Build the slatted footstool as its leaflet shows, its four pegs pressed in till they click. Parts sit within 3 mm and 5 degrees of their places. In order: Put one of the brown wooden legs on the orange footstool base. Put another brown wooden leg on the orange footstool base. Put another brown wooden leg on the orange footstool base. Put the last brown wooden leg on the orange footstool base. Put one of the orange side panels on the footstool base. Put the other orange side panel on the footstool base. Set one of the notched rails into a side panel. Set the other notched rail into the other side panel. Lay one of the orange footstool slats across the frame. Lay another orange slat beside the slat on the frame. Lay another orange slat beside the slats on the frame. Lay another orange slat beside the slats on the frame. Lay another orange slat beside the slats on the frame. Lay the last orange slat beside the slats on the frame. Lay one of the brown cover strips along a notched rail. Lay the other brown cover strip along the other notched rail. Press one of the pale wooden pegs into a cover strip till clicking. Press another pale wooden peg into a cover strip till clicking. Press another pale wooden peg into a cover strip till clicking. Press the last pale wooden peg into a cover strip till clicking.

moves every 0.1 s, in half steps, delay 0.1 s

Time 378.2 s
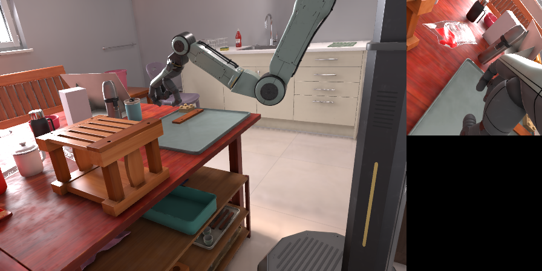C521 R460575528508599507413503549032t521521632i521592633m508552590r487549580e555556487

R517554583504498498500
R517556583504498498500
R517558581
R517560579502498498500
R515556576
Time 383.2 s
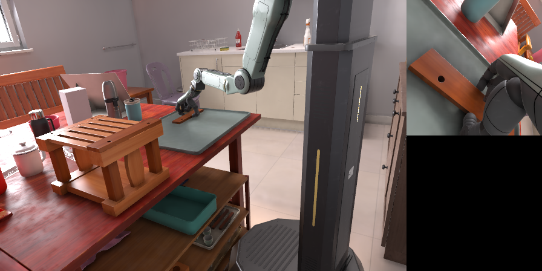C521 R473617623509599514415500553029t522523630i522590631m508552590r487549580e543557532

Rt500503500i500497500m500500497r500500496
Rt500505500i500495500m500500496
Ri500495499m500500496r500500496
Rm500500496r500500497
Rm500500496r500500497
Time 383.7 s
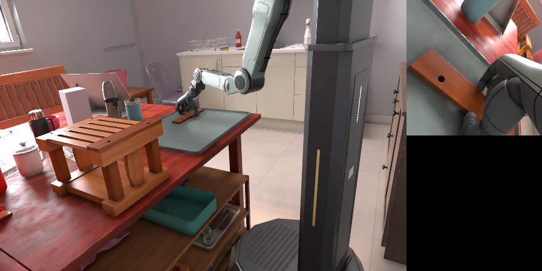C521 R473617623509599514415500553028t522524630i522589631m508552585r487549575e543556532

Rm500500496r500500497
Rm500500496r500501497
hold
R500496500t501505499m500500497r500501497
R500486500
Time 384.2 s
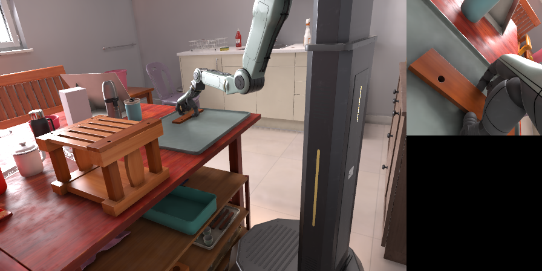C521 R473617623509599514415500553028t521524630i522589631m508553579r487550571e543556532

R500472498500498498500m500501497r500501497
R500458494500492496500
R498450488498484494500
R497448480496474492500
R497452474494468490500
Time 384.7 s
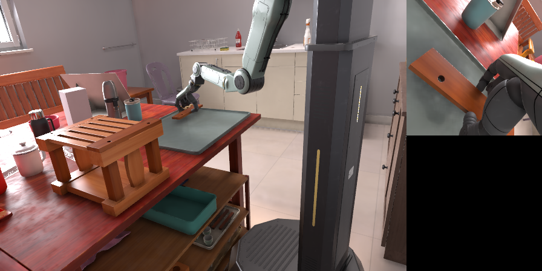C521 R473609622511598514412503547028t522524630i522589632m508553576r487551568e543556532

R497456474494464488500
R497458474494464490500
R497464474492464492500
R497472474492464494500
R495476474494464494500
